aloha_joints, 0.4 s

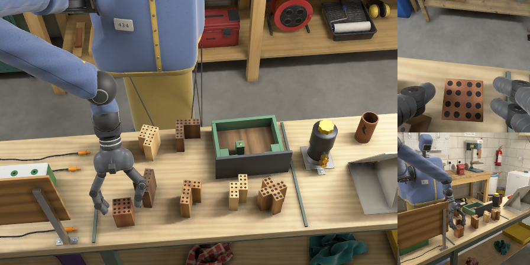R joints 125 20 -128 125 -54 -19 -87, 736 -37 99, 53 6 -85, 11 -99 -1, 73, tips 0 -48 177, 15 47 178, -15 47 178. Torso joints 614. Base. Camera 1404 217 1258, -62 -2 -78, 1 100 -3
[2.183, 0.352, -2.231, 2.189, -0.934, -0.324, -1.522, 0.48, 0.000, -0.048, 0.177, 0.015, 0.047, 0.178, -0.015, 0.047, 0.178, 0.614, 0.000, 0.000, 0.000]

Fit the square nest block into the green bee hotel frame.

[2.138, 0.356, -2.227, 2.184, -0.943, -0.366, -1.528, 0.40, 0.000, -0.043, 0.176, 0.015, 0.042, 0.178, -0.015, 0.042, 0.178, 0.614, 0.000, 0.000, 0.000]
